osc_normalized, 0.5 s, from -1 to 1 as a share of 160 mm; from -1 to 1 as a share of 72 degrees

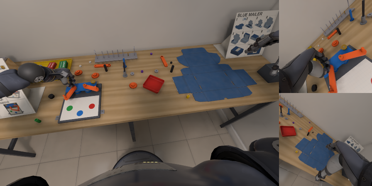R 379 -478 1129, 0 0 -100, 100 0 0, 96, tips 15 -12 123, 21 106 124, 4 106 125, -13 107 122, -28 104 102. L 569 315 896, 0 1 -100, -99 13 0, 7, tips 13 -34 124, 23 -57 125, 6 -55 125, -10 -43 55, -22 -42 51. Base. Camera 120 -10 1396, 55 -8 -83, -14 -99 0

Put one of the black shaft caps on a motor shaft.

[0.000, 0.000, 0.000, 0.000, 0.000, 0.000, -1.00, 0.000, 0.000, 0.000, 0.000, 0.000, 0.000, 0.000, 0.000, 0.000, 0.000, 0.000, 0.000, 0.000, 0.000, 0.000, -0.002, 0.005, -0.016, 0.000, 0.000, 0.000, 1.00, 0.011, 0.001, 0.005, 0.000, 0.000, 0.000, 0.000, 0.000, 0.000, 0.000, 0.000, 0.000, 0.000, 0.000, 0.000, 0.000, 0.000, 0.000]
